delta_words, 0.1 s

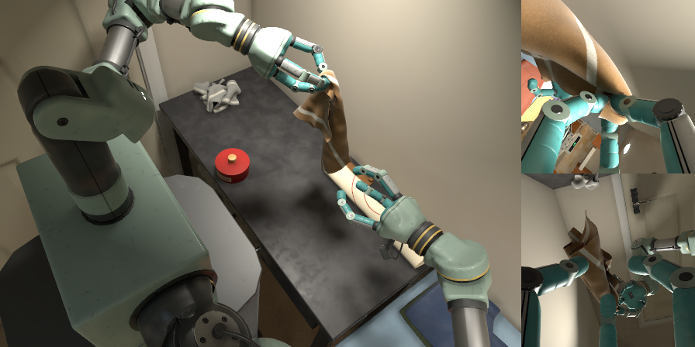R 199 626 447, -61 13 79, -63 -68 -38, 47, tips 0 -32 147, 28 16 147, -27 16 147. L 125 472 574, 88 34 -34, 47 -47 74, 0, tips 0 10 144, 6 -2 143, -8 -3 143. Base. Camera 1732, 1 80 60, 100 -2 0

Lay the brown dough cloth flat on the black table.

R left 6 up 13 away 12 tipaway 6 cw 1 tipleft 12 close 2t500501500i498499500m502499500 L right 0 tipaway 0 open 5t500485491i483509487m520510486
